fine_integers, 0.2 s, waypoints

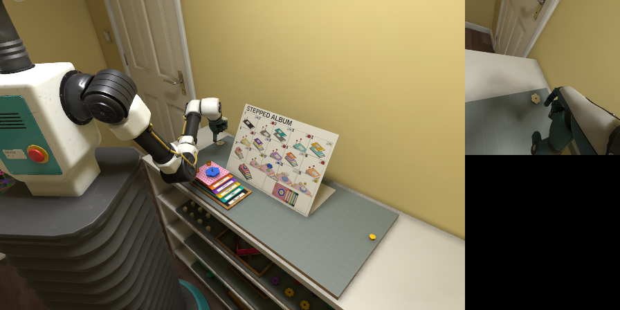R 536 -301 910, -1 1 -100, 100 2 -1, 36, tips 16 11 113, 15 82 114, 6 43 74, -10 40 66, -21 39 59. Base. Camera -567 -550 1558, 82 14 -56, 11 -99 -8
53575,-30119,91020,-21909,-22345,41,3632,1563,1137,11336,1479,8232,11424,640,4306,7369,-983,3996,6572,-2136,3914,5941,0,0,0

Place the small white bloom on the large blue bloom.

59402,-29801,89965,-22638,-21834,-1,3559,1566,1151,11326,1475,8227,11427,641,4316,7216,-991,4096,6509,-2102,3910,5955,49,-16,16
